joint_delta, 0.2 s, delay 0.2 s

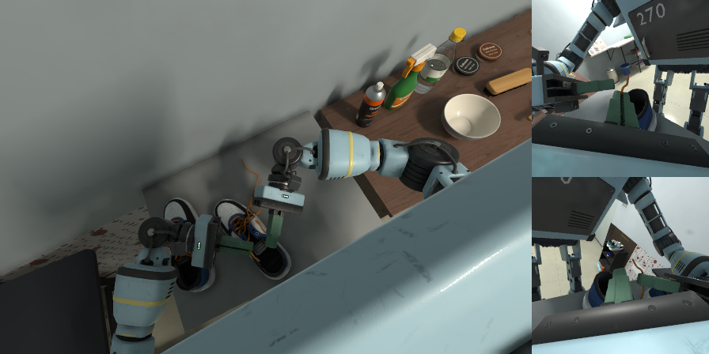R joints 77 31 -66 89 -40 81 -123, 381 -25 156, -66 74 -16, 53 61 59, 0. L joints 76 25 -61 79 -43 92 -118, 403 27 151, -70 -69 -16, -54 67 -52, 3. Torso joints 441. Base. Camera 307 -37 744, 33 -11 -94, -59 -80 -11

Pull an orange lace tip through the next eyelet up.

R587548447572434442669500 L454574541576546382588503 B500500500
